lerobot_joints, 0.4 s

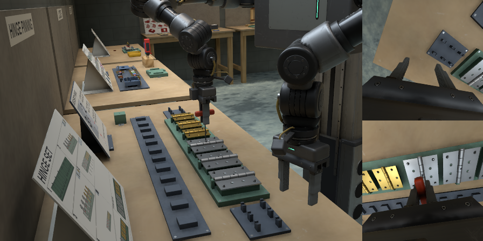R joints 93 21 -127 132 -60 -21 -150, 344 -190 120, 0 0 -100, 28 96 0, 15. L joints 92 39 -125 107 -57 -7 -26, 466 306 104, 0 0 -100, -1 -100 0, 66. Torso joints 926. Base. Camera 1050 781 514, -51 -80 -31, -83 55 -6
{"right_j1.pos": 92.8, "right_j2.pos": 21.5, "right_j3.pos": -127.4, "right_j4.pos": 131.8, "right_j5.pos": -59.5, "right_j6.pos": -21.2, "right_j7.pos": -150.2, "right_grip.pos": 14, "left_j1.pos": 92.2, "left_j2.pos": 39.5, "left_j3.pos": -124.8, "left_j4.pos": 106.9, "left_j5.pos": -57.4, "left_j6.pos": -7.4, "left_j7.pos": -25.7, "left_grip.pos": 60, "t1.pos": 925.5, "forward.pos": 0.0, "left.pos": 0.0, "turn_left.pos": 0.0}

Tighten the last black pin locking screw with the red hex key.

{"right_j1.pos": 91.5, "right_j2.pos": 21.8, "right_j3.pos": -127.0, "right_j4.pos": 130.8, "right_j5.pos": -59.9, "right_j6.pos": -21.7, "right_j7.pos": -129.8, "right_grip.pos": 0, "left_j1.pos": 92.2, "left_j2.pos": 39.4, "left_j3.pos": -124.8, "left_j4.pos": 106.7, "left_j5.pos": -57.4, "left_j6.pos": -7.3, "left_j7.pos": -25.7, "left_grip.pos": 60, "t1.pos": 925.4, "forward.pos": 0.0, "left.pos": 0.0, "turn_left.pos": 0.0}
